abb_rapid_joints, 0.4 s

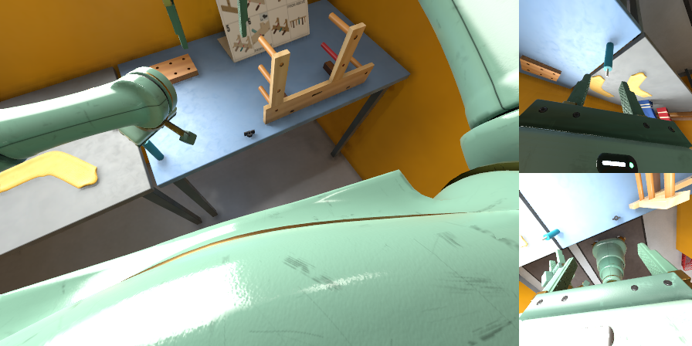R joints 104 14 -88 73 139 -119 100, 514 -52 382, -1 1 -100, 1 -100 -1, 110. L joints 76 29 -90 113 95 -135 -12, 458 158 216, 41 35 -84, -61 79 3, 52. Torso joints 415. Base. Camera 97 -17 633, 37 -12 -92, -30 -95 0
T_ROB_R: MoveAbsJ [103.6,13.7,-88.4,73.2,139.3,-119.1,100.1], vmax, fine, tool0;
T_ROB_R: g_MoveTo 110.0;
T_ROB_L: MoveAbsJ [75.6,29.2,-90.1,113.2,94.7,-134.9,-11.5], vmax, fine, tool0;
T_ROB_L: g_MoveTo 51.8;
Set_torso [415.0];
Set_base [0.0,0.0,0.0];

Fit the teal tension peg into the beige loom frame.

T_ROB_R: MoveAbsJ [103.5,13.7,-88.4,73.2,139.1,-119.0,100.1], vmax, fine, tool0;
T_ROB_L: MoveAbsJ [63.9,19.5,-108.7,98.2,66.7,-143.7,6.3], vmax, fine, tool0;
Set_torso [416.0];
